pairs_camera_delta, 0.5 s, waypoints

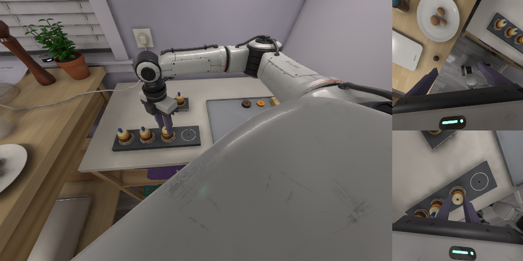R -124 -8 560, 0 60 80, 81 46 -35, 34. L -419 96 177, 0 60 80, 74 -54 40, 128. Base. Head -42 53. Camera 517, 0 -60 -80

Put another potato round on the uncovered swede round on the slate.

R: position x=+0 y=+1 z=+0 rotation rx=+0.1 ry=+0.0 rz=-0.2 grip=+15 | L: position x=+0 y=+0 z=+0 rotation rx=-0.1 ry=+0.0 rz=+0.0 | base forward=+0 left=+0 turn_left=+0.0 | head pan=+0.1 tilt=+0.0
